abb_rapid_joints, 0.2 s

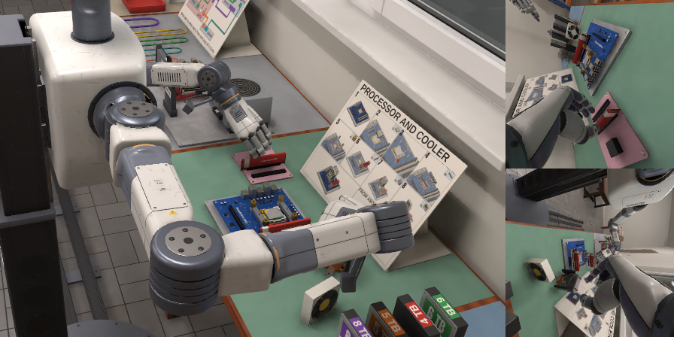R joints 87 97 -89 101 -38 77 43, 417 -415 239, 56 32 -77, -50 87 0, 16, tips 15 25 124, 15 69 125, 7 43 74, -10 41 66, -21 39 59. L joints 20 47 -34 118 62 -57 -59, 488 155 69, 50 0 -86, 0 100 0, 22, tips 15 -28 124, 21 -66 126, 4 -65 125, -13 -66 121, -28 -68 110. Torso joints 668. Camera -166 -1168 1008, 37 74 -56, 92 -39 8
T_ROB_R: MoveAbsJ [86.9,96.7,-88.9,100.7,-38.3,77.4,43.0], vmax, fine, tool0;
T_ROB_R: g_MoveTo 16.3;
T_ROB_R: Set_thumb [14.6,24.9,123.9];
T_ROB_R: Set_index [15.2,69.0,125.2];
T_ROB_R: Set_middle [6.6,43.4,73.9];
T_ROB_R: Set_ring [-9.8,40.5,65.8];
T_ROB_R: Set_little [-21.2,38.7,59.3];
T_ROB_L: MoveAbsJ [19.8,47.3,-33.6,118.3,62.1,-57.3,-58.6], vmax, fine, tool0;
T_ROB_L: g_MoveTo 22.4;
T_ROB_L: Set_thumb [14.9,-28.0,124.3];
T_ROB_L: Set_index [20.9,-65.7,125.7];
T_ROB_L: Set_middle [3.7,-64.9,125.0];
T_ROB_L: Set_ring [-12.6,-66.0,121.4];
T_ROB_L: Set_little [-27.8,-68.1,109.6];
Set_torso [667.8];

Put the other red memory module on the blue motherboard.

T_ROB_R: g_MoveTo 16.5;
T_ROB_R: Set_thumb [14.8,24.9,123.9];
T_ROB_R: Set_index [15.3,69.2,124.9];
T_ROB_R: Set_middle [6.5,43.8,73.5];
T_ROB_R: Set_ring [-9.8,40.5,65.1];
T_ROB_R: Set_little [-20.6,38.8,58.9];
T_ROB_L: MoveAbsJ [18.9,46.9,-34.1,117.2,61.3,-56.3,-58.9], vmax, fine, tool0;
T_ROB_L: g_MoveTo 22.6;
T_ROB_L: Set_thumb [15.1,-28.0,124.3];
T_ROB_L: Set_index [21.7,-65.9,125.5];
T_ROB_L: Set_middle [3.7,-65.0,125.0];
T_ROB_L: Set_ring [-12.6,-66.4,121.4];
T_ROB_L: Set_little [-27.8,-68.3,109.6];
